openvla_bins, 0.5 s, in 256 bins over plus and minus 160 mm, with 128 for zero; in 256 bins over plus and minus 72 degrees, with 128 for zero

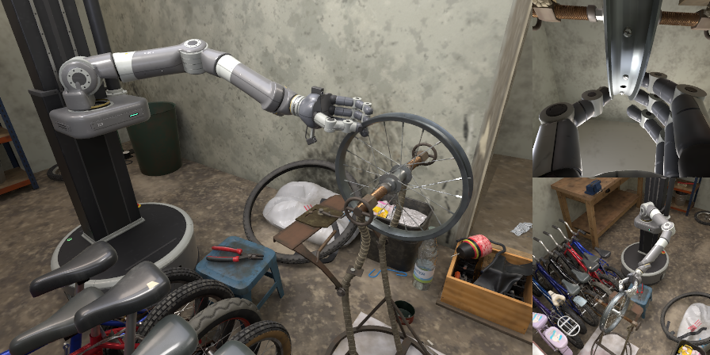R 237 -136 826, 74 36 -57, 67 -38 64, 31, tips 0 -26 174, 30 22 175, 0 28 177, -30 21 175. Camera 1125, -6 -89 -46

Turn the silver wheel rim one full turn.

127 130 127 128 128 128 25 128 132 128 128 123 128 128 121 127 128 124 128
